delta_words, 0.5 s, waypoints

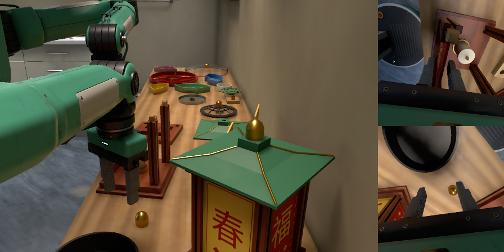R -129 342 552, 0 100 1, -78 -1 63, 56. L -199 305 830, 0 100 0, 99 0 -17, 24. Base. Camera 472, 0 36 93, 100 0 0

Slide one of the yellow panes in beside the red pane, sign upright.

R right 0 L right 43 up 69 away 10 tipaway 0 open 10 B500500500
